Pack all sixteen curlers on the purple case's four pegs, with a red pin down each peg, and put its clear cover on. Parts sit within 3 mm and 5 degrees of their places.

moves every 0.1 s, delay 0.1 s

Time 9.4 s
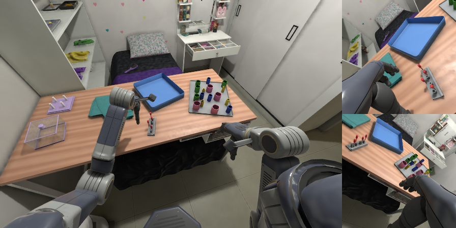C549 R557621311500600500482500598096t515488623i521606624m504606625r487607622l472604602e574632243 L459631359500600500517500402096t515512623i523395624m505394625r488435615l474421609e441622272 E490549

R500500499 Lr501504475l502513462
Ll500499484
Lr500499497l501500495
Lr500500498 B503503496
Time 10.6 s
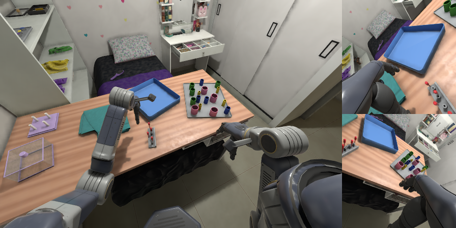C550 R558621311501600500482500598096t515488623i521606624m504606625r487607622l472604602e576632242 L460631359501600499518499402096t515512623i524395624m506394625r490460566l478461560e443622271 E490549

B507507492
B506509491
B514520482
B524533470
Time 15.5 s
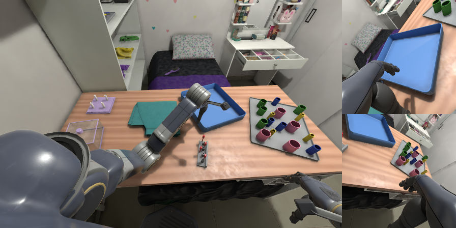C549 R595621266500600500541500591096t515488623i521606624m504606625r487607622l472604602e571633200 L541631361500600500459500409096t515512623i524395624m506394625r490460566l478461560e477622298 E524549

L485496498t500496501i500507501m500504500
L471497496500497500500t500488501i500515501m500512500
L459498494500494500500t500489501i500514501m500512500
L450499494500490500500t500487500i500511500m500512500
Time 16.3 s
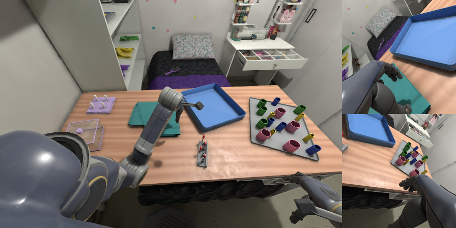C549 R595621266500600500541500591096t515488623i521606624m504606625r487607622l472604602e571633201 L509630357501600500480500402058t515490624i524419626m506416625r490460566l478461560e467630288 E524549

L444500493499486501500i500505500m500505500
L444500494500486500500t500498500i500504500m500505500
L445499494500486500500t500502500i500501500m500501500
L445499493500486501500t500496499i500503499m500504499r500499499l501500499
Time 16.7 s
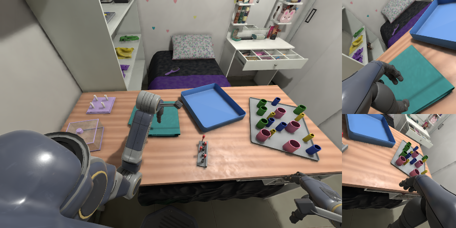C549 R595621266500600500541500591096t515488623i521606624m504606625r487607622l472604602e571633201 L485630354501600500501500400041t515481624i524426626m506425625r490460566l478461560e461633279 E524549

L445500493500487501500t500498500i500501500m500501500r500499500l501500500
L445500493500486500500t500496500i500503500m500502500
L445500493500486500500t500501500i500499500m500499500r500500501
L445500493500486501500t500501500i500499500
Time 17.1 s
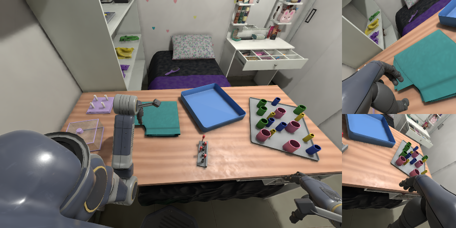C549 R595621266500600500541500591096t515488623i521606624m504606625r487607622l472604602e571633201 L461630352501600500522500403037t515479624i524427625m506427625r490459566l479461560e459634274 E524549

L445500493500486501500i500499500
L445499493500486500500
L445499493500486500500
L445500494500487501500m500501500
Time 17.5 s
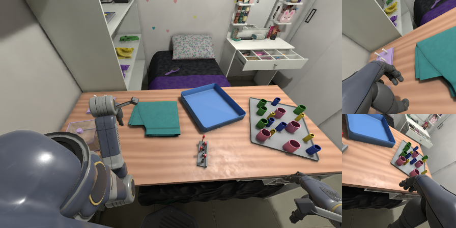C549 R595621266500600500541500591096t515488623i521606624m504606625r487607622l472604602e571633201 L437630349501600500542500409039t515480624i524426625m506426625r490460566l479461560e457635273 E524549

L445500494500487501500
L445499493500486500500
L445499493500486500500
L445499493500486501500e485495513
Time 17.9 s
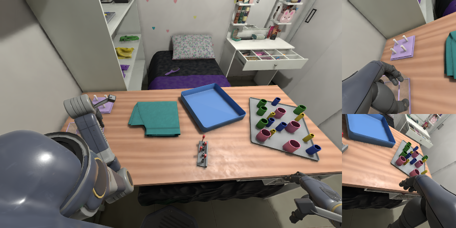C549 R595621266500600500541500591096t515488623i521606624m504606625r487607622l472604602e571633201 L413630346501600500560500420039t515480624i524426625m506427625r490460566l479461560e454633277 E524549

L446500493500486501500
L449500493500487501500
L455500494500489500500
L469502495501492500500
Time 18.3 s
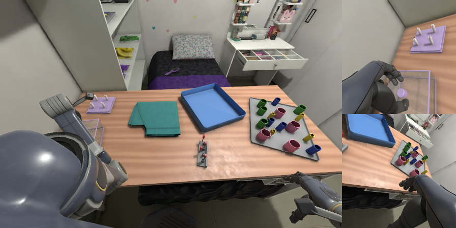C549 R595621266500600500541500591096t515488623i521606624m504606625r487607622l472604602e572633201 L390630344501600500575499433039t515480624i524426625m506427625r490460566l479461560e448631283 E524549

L482504497501495501500
L492503498
hold
hold
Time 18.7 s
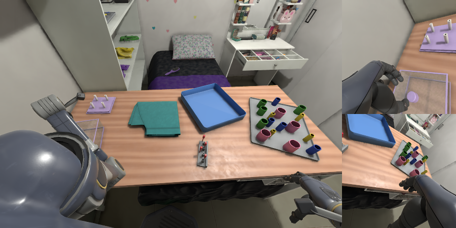C549 R595621266500600500541500591096t515488623i521606624m504606625r487607622l472604602e572633201 L382631343500600500579500438039t515480624i524426625m506427625r490460566l479461560e445629285 E524549

L501499499
hold
hold
L501499498
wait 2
L500499499
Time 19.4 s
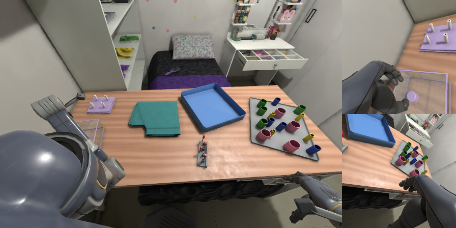C549 R595621266500600500541500591096t515488623i521606624m504606625r487607622l472604602e572633201 L383631343500600500579500438039t515480624i524426625m506427625r490460566l479461560e445630285 E524549

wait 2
L502505498
L503510497
L504512497
L503511498
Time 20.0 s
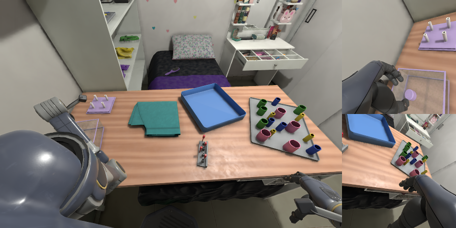C549 R595621266500600500541500591096t515488623i521606624m504606625r487607622l472604602e572633201 L384634342500600500578500438039t515480624i524426625m506427625r490460566l479461560e447630284 E524549

L502513498
L501514499
L500515499
L500513499t500496500i500504500m500503500
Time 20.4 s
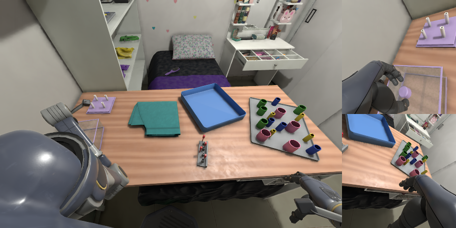C549 R595621266500600500541500591096t515488623i521606624m504606625r487607622l472604602e572633201 L384640342500600500579500438039t515480624i524426625m506427625r490460566l479461560e449632280 E524549

L500509499t500489500i500512500m500511500
L500504499t500489500i500512500
Lt500488500i500508500m501510500
Lt500495500i500501500
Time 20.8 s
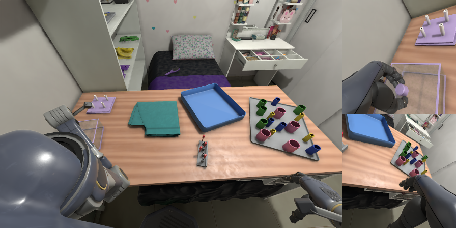C549 R595621266500600500541500591096t515488623i521606624m504606625r487607622l472604602e571633201 L384643342500600501579501438022t515473625i524435626m506436625r490460566l479461560e450633279 E524549

Lt500499499i499503499m501500500
Lt501490497i499508498m499504498r500500498l500500499
Lt502480493i498512496m499508496r500500497l500500497
Lt502474491i498514495m499511495
Lr500500497l501500497
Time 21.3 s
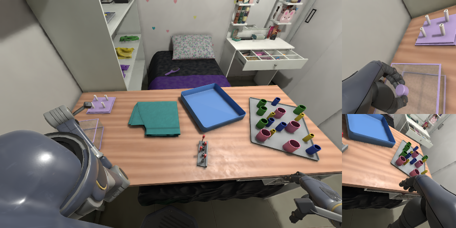C549 R595621266500600500541500591096t515488623i521606624m504606625r487607622l472604602e571633201 L384643342500600501579500438019t515472624i524437626m506439625r490460565l479461559e450633279 E524549

Lt503475491i498514496r500500497l501499497
hold
Lr500500497l500500498
L500503499i497513496r500500497l500500498
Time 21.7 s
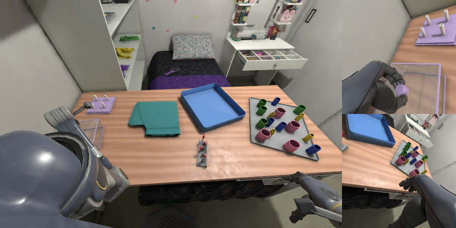C549 R595621266500600500541500591096t515488623i521606624m504606625r487607622l472604602e571633201 L384643342500600501579501438018t515471624i524438626m506439624r490460561l479460555e450633279 E524549

L500498499t502476492l500500498
L499492498
L497483495t503477492m500508496r500499498l500499498
L496477489
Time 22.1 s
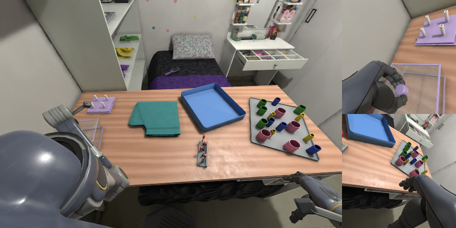C549 R595621266500600500541500591096t515488623i521606624m504606625r487607622l472604602e572633200 L384641342500600500579500438018t515471624i524437626m506439624r490460558l479460553e450632279 E524549

L492481479500501500500t502479493i498513496m500508497
L487490470500503500500r499499499l500499499
L484496464500504500500
L484498462500503500500r499498499
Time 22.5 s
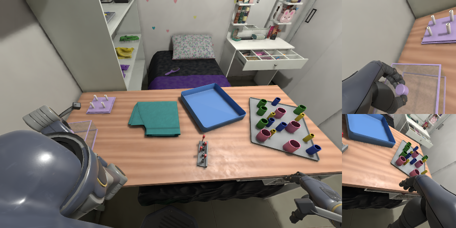C549 R595621266500600500541500591096t515488623i521606624m504606625r487607622l472604602e572633200 L380635332500600500577500436018t515471624i524437626m506439625r490459557l478459551e447632280 E524549

L484499462500503500500t503480494i498512496
L484499463500503500500
L484499463500503500500
L484499463500503500500t502481494m500508497
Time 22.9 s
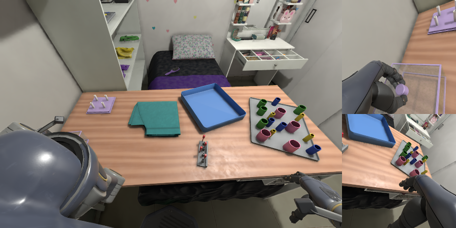C549 R595621266500600500541500591096t515488623i521606624m504606625r487607622l472604602e572633201 L373635316500600500574500432018t515471624i524437626m506439625r490457556l478458551e446632277 E524549

L485502466500503500500
L488505472500502500500
L493508482
L498510492
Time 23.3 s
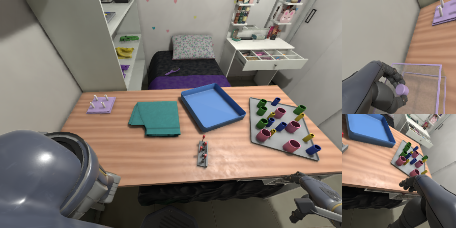C549 R595621266500600500541500591096t515488623i521606624m504606625r487607622l472604602e572633201 L367637303500600500571500430018t515471624i524437626m507439625r490457556l478458551e443632276 E524549

L500506497
hold
hold
L500501498501501500500
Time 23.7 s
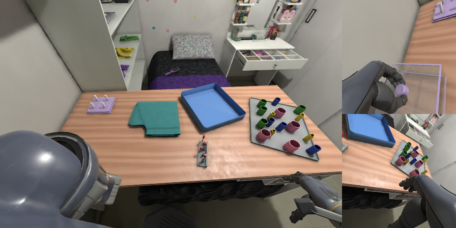C549 R595621266500600500541500591096t515488623i521606624m504606625r487607622l472604602e572633201 L367639302500600500571500430018t515471624i524437626m507439625r490457556l478458551e444633274 E524549

L500503497502501500500
L500505497
L501505498501500500500t503482494i498511496
L501504499
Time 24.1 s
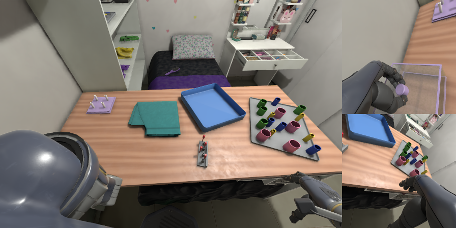C549 R595621266500600500541500591096t515488623i521606624m504606625r487607622l472604602e572633201 L367641301500600502571501429018t515471624i524437626m507439625r490457556l478458551e445633273 E524549

L500504499t502486496i498509497m499506497
L500504499t500495499i499503499m500502499
Lt499501500i500499500m500499500
Lt500502500i500498500m501497500
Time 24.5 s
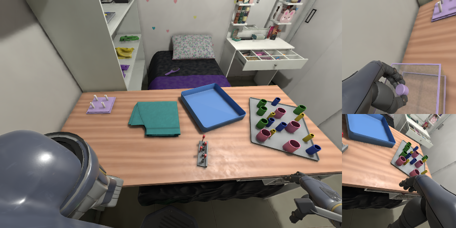C549 R595621266500600500541500591096t515488623i521606624m504606625r487607622l472604602e572633201 L366643302500600503570502429019t515472624i524437626m506438625r490457556l478458551e446633273 E524549

Lt500503500i500497500m500497500
L500502499t500504500i500496500m500496500
Lt500513500i500486499m500487500r500500503l500501504
Lt500515500i500485499r500501504l500501503
Lt500515500i499489499r500502507l501502506
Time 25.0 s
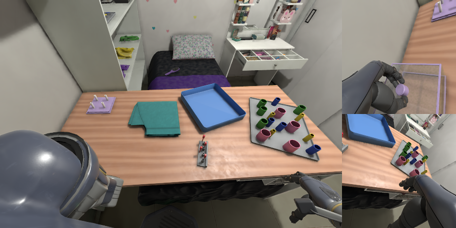C549 R595621266500600500541500591096t515488623i521606624m504606625r487607622l472604602e571633201 L366643302500600503571502429029t515475624i525431626m507432625r490457556l478459551e446633273 E524549

Lt499512500i499498500r500501504l500500503
Li499503500r500499504l500500503
Lr500500502l500500502
Lt500502500r500500502
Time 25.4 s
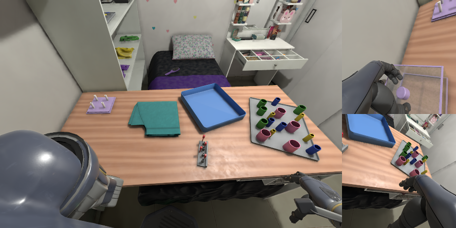C549 R595621266500600500541500591096t515488623i521606624m504606625r487607622l472604602e572633201 L366643302500600502570502429052t515489624i524422625m507423625r490459563l478460556e446633273 E524549

Lt500500501
Lt500499500r500501501l501500501
Lt500497500r500501501
Lt500497500
Lt500496500r500500501l500501501
Lt500495501r500500501
hold
L500502499t500495500
Lt500495500
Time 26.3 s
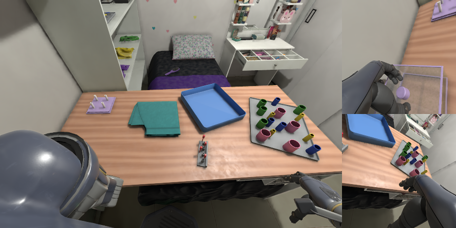C549 R595621266500600500541500591096t515488623i521606624m504606625r487607622l472604602e571633201 L366643302500600502570501429049t515487625i523423625m507423625r490460566l478461560e446633273 E524549

Lt500495500
hold
Lt500496500
hold
hold
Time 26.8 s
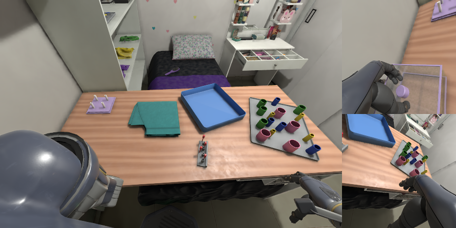C549 R595621266500600500541500591096t515488623i521606624m504606625r487607622l472604602e571633201 L367643301500600502570501429046t515484625i523423625m507423625r490460566l478461560e446633273 E524549

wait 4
Lt500499499
hold
Lt500500499
Lt500501500
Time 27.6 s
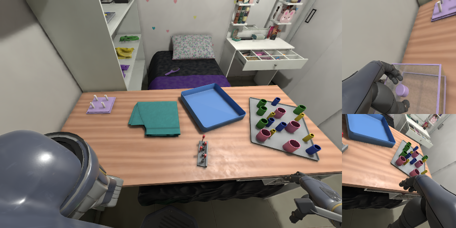C549 R595621266500600500541500591096t515488623i521606624m504606625r487607622l472604602e571633201 L367643301500600502570501429044t515482624i523423625m507423625r490460566l478461560e446633273 E524549

L500497499
L500491499
L501483505
L503477513t500499500i500501500m500501500
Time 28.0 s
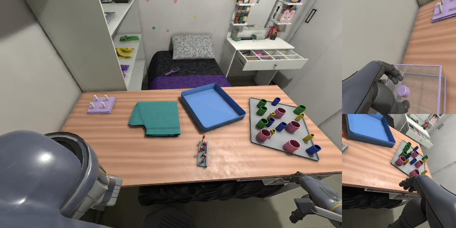C549 R595621266500600500541500591096t515488623i521606624m504606625r487607622l472604602e572633201 L367640302500600502571501429045t515483624i523423625m507423625r490460566l478461560e445633273 E524549

L507482527500501500500t500490500i500509500m500510500
L509491540500503500500t500496500i500501500m500502500
L511497549500506500500t500501500i500500501
L512499552500507500500t500497500i500504500m500504500
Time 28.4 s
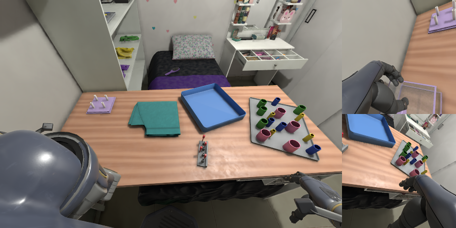C549 R595621266500600500541500591096t515488623i521606624m504606625r487607622l472604602e572633201 L370634316500600502568501427035t515478624i524428625m507428625r490460566l478461560e442631278 E524549

L512500552500507500500t500497500i500505500m500505500
L512500552500508501500i500506499
L512499552500508501500t500496500i500503500m500502500e494493514
L511499552500507500500t501494499i500503499m499503499r500500499
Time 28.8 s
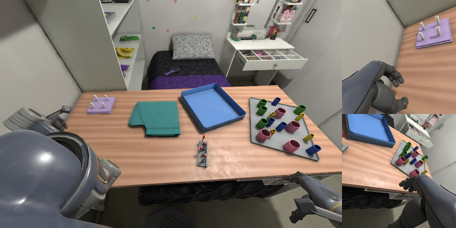C549 R595621266500600500541500591096t515488623i521606624m504606625r487607622l472604602e572633201 L375634339500600501559501419029t515476624i524432625m507432625r490460566l478461560e442629284 E524549

L511499552500507500500t500501500i500499500m500501500r501500500
L512499552500508500500t500498500i500501500m500502500r500500499
L512499552501508500500t500492498i500504499m500504499r500500498l501499498
L512499552501507501500t500501500i500499500m500499500r499500500l501500500
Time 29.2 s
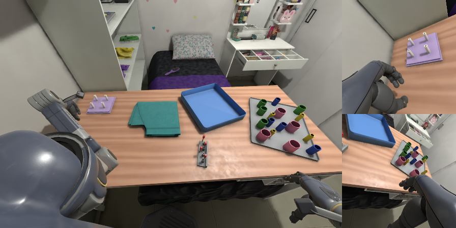C549 R595621266500600500541500591096t515488623i521606624m504606625r487607622l472604602e572633200 L380634362501600500550500413025t515473624i524433625m507434625r490460566l478461560e438624293 E524549

L512499551500507501500t500502501i500499501r500500501
L512499551500508500500i500498501m500497501
L512499551501507500500t500501501
L511500551501507500500
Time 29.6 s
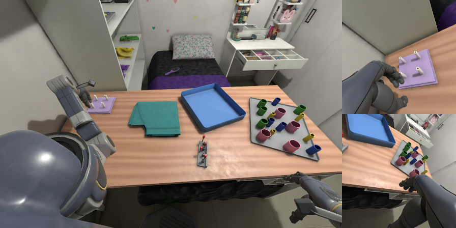C549 R595621266500600500541500591096t515488623i521606624m504606625r487607622l472604602e571633200 L385634385500600499539499408026t515474624i524433625m506433625r490460566l479461559e436616304 E524549

L510508543500506501500
L507518531501505501500
L504521517
L501517506501501500500
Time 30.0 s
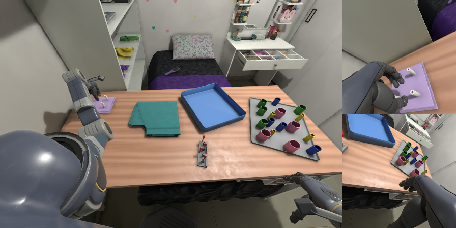C549 R595621266500600500541500591096t515488623i521606624m504606625r487607622l472604602e571633200 L389640402500600499531499405025t515473625i524433625m506433625r490460566l479461560e434606312 E524549

L500510500
L500504498
hold
hold
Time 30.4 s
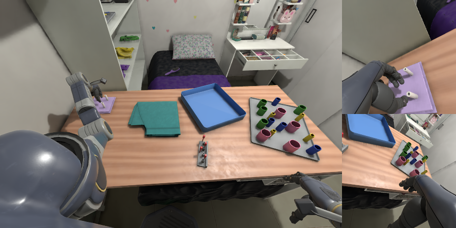C549 R595621266500600500541500591096t515488623i521606624m504606625r487607622l472604602e571633200 L389644404500600499531500405025t515473625i524433625m506433625r490460566l479461560e434606313 E524549

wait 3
L500498498
hold
hold
L501503499
L501509499
L502517499
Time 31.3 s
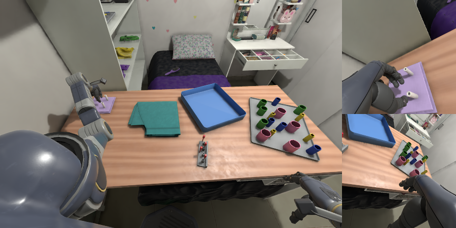C549 R595621266500600500541500591096t515488623i521606624m504606625r487607622l472604602e571633200 L389644404500600500531500405025t515473625i524433625m506433625r490460566l479461560e434606313 E524549

L502522498
L501524498
L500523499
L500518499
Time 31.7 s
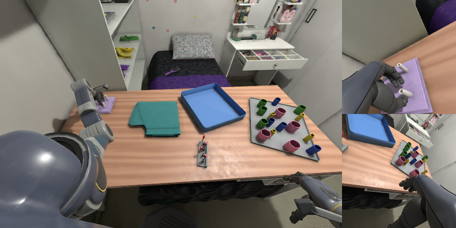C549 R595621266500600500541500591096t515488623i521606624m504606625r487607622l472604602e571633200 L389654403500600499531500405025t515473625i524433625m506433625r490460566l479461560e434607311 E524549

L501512498t500495500i500504500m500504500
L501506498t500494500i500505500m500505500
L501502499i500505500m500505500
L500500499t500499500i500505500m500505500
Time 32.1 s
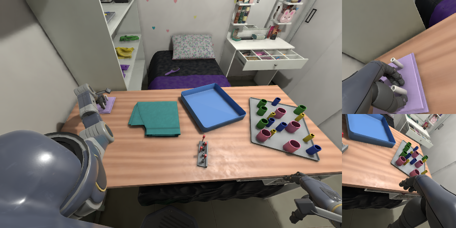C549 R595621266500600500541500591096t515488623i521606624m504606625r487607622l472604602e571633200 L389660403500600500531500405019t515470625i524436625m506436625r490460566l479461560e434608311 E524549

Lt500501500i500505500m500505500
Li500505500m500505500
Lt500501500i500505500m500505500
Li500505500m500505500
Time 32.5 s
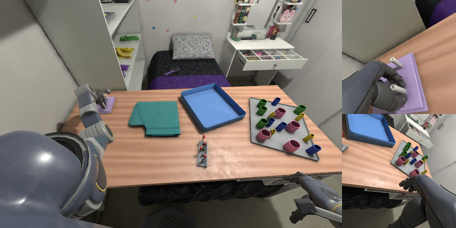C549 R595621266500600500541500591096t515488623i521606624m504606625r487607622l472604602e571633200 L389660403500600500531500405012t515469625i524442625m506442625r490460566l479461560e434608311 E524549

Li500505500m500505500
Lt500499500m500503500
Lt500494499i499502499m500501499r500500499
Lt501489497i499503498m500502498r500500497l500500498
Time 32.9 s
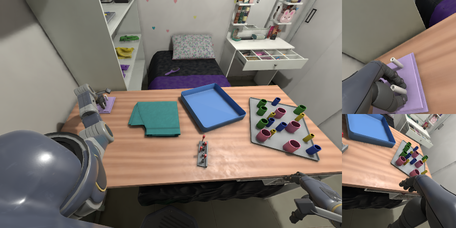C549 R595621266500600500541500591096t515488623i521606624m504606625r487607622l472604602e571633200 L389660404500600500531500405008t515470625i524447626m506447625r490460566l479461560e434608311 E524549

Lt501486496i499504498m499503498
Lt501488497i499505498r500500497l501500497
Li499507498m500503499r500500497l501499497e495500498
Lr500500497e491500496
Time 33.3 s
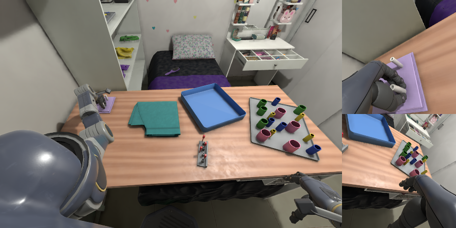C549 R595621266500600500541500591096t515488623i521606624m504606625r487607622l472604602e571633201 L389660403500600500531500405004t515466624i524446626m506449624r490460563l479461557e434608311 E524549

Li498508497r500500497l500500498e490500495
L500500499i498507497r500500497l500500498e490499495
Le491499495
L502500494t501489497r500499497l500499498
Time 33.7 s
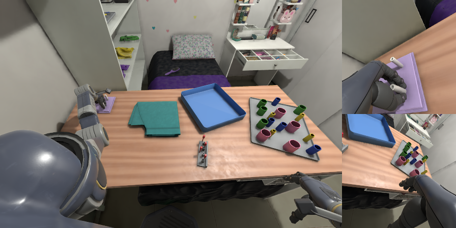C549 R595621266500600500541500591096t515488623i521606624m504606625r487607622l472604602e571633200 L389660404500600500531500405004t515466624i524447625m506449624r490460560l479461554e430608309 E524549

L504500488
L506500481
L507500475t501491497m499504498r499499499l500499499
L508500473
